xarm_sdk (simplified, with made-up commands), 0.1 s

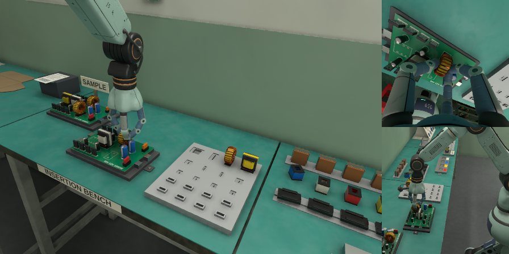R 465 91 48, 0 4 -100, 2 -100 -4, 14, tips 0 -21 145, 5 11 141, -6 11 140. Base. Camera -18 -348 432, 79 38 -48, 47 -88 6
arm.set_servo_cartesian([464.9, 90.7, 47.7, -177.8, 0.1, 1.1])
arm.set_gripper_position(83)
arm.move_thumb(0.0, -20.9, 144.6)
arm.move_index(4.6, 10.9, 140.7)
arm.move_middle(-5.7, 10.8, 140.3)
base.move(0.0, 0.0, 0.0)

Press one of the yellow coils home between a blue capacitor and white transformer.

arm.set_servo_cartesian([464.7, 89.6, 47.5, -178.2, 0.3, 1.2])
arm.set_gripper_position(0)
arm.move_thumb(0.0, -13.6, 140.8)
arm.move_index(-1.3, 5.3, 136.4)
arm.move_middle(0.3, 5.6, 136.5)
base.move(-0.1, -0.1, 0.0)
